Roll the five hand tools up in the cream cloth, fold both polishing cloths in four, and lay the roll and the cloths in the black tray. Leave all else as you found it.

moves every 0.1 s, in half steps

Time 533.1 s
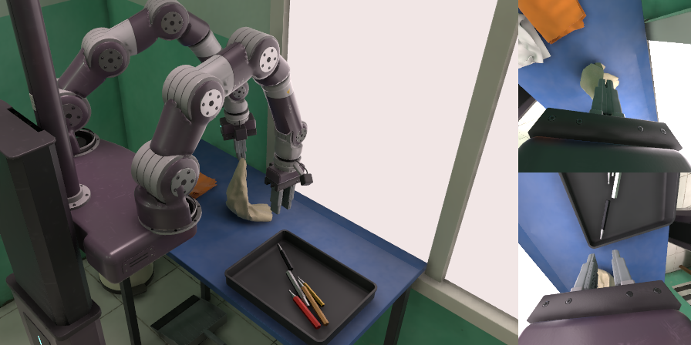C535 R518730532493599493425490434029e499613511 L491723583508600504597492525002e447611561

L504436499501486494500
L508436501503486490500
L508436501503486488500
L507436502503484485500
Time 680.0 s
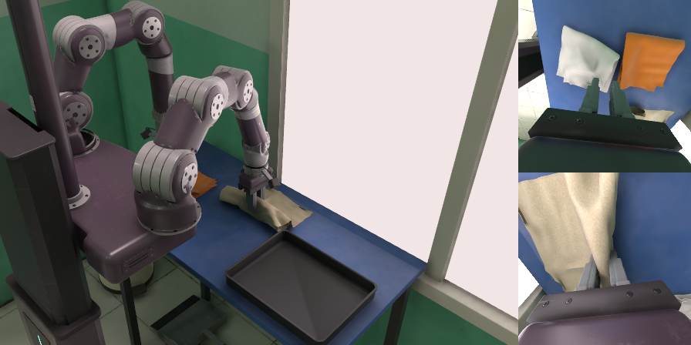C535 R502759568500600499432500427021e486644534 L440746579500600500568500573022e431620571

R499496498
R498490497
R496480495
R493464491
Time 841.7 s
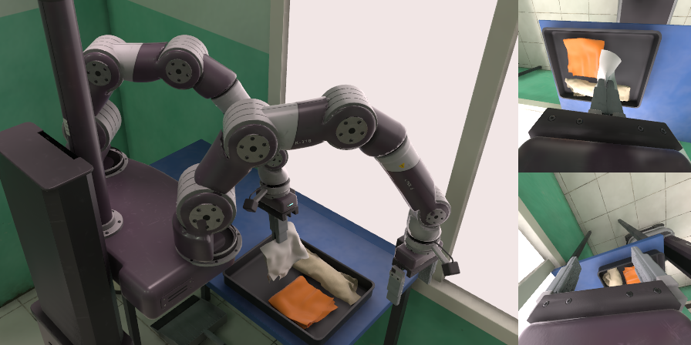C535 R586725457500600500420500439093e539616453 L517725494510599488438516577004e464616507

L497498502
hold
hold
L497498500500498500500
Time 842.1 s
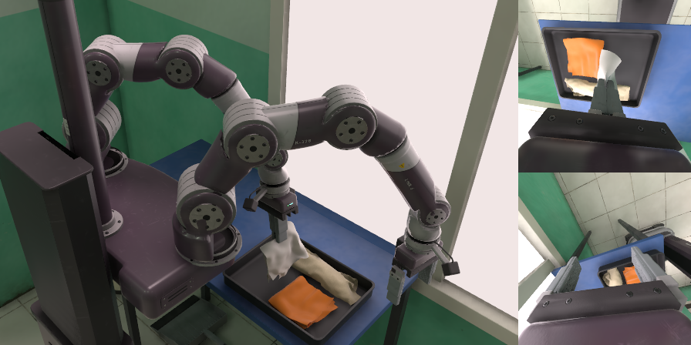C535 R586725457500600500420500439093e539616453 L517725495510599488438516577004e464616507

hold
hold
hold
hold
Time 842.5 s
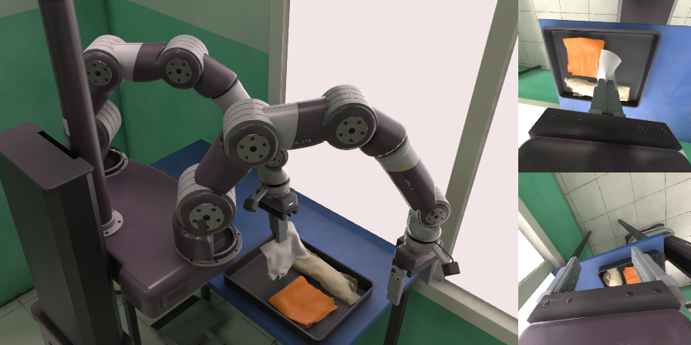C535 R586725457500600500420500439093e539616453 L517725495510599488438515577004e464616507

hold
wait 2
L499500496
L501500492
L506502485
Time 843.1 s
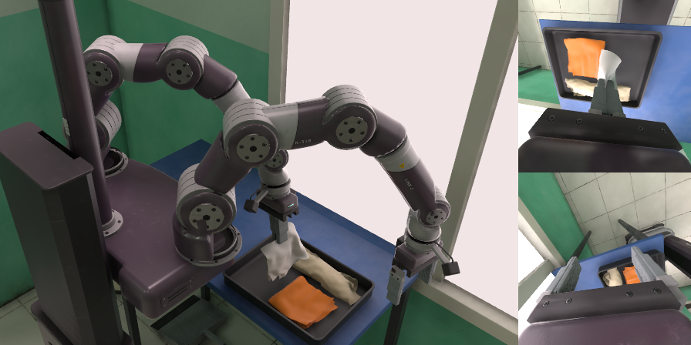C535 R586725457500600500420500439093e539616453 L517725494510599488438515577004e465617506

L512506480
L514508476
L516506475
L514508476
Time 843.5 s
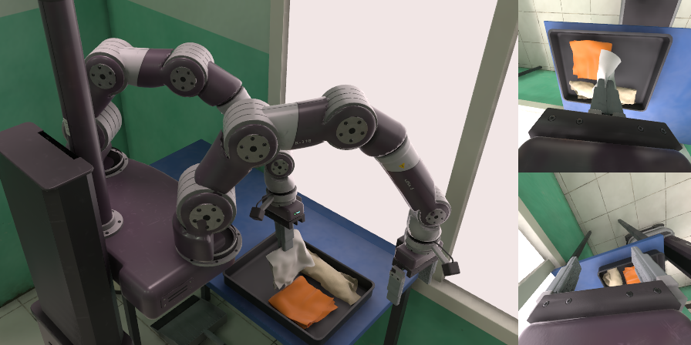C535 R586725457500600500420500439093e539616453 L521727489510599488437515577004e467620504

L513510477
L511516481
L506520485497500500500
L501524492
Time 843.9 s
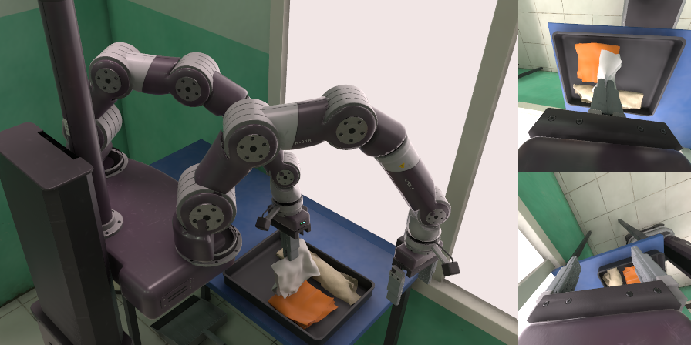C535 R586725457500600500420500439093e539616453 L523730485509599488437516576004e470624501

L493526501499500498500
L486522508498500497500
L481518515498500497500
L479516519498500497500
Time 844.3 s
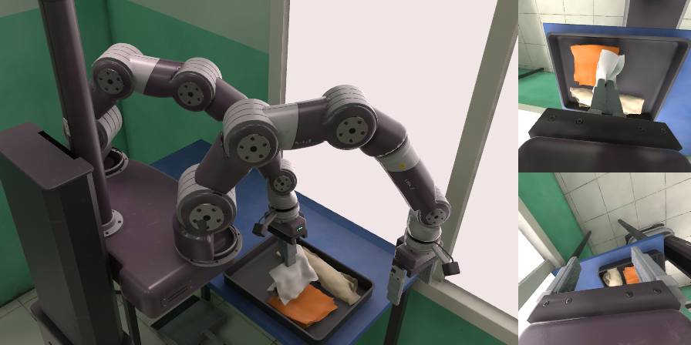C535 R586725457500600500420500439093e539616453 L522736486511598486438518576004e470626502

L478518517
L481518515498500497500
L481518515498500497500
L480518516498500497500
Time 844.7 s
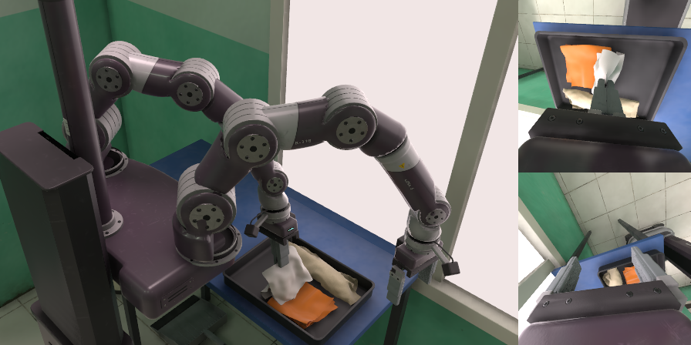C535 R586725457500600500420500439093e539616453 L518740489513598484438520576004e469628505

L481518518496500495500
L482518516495500497500
L481518515495500497500
L481518515496500495500
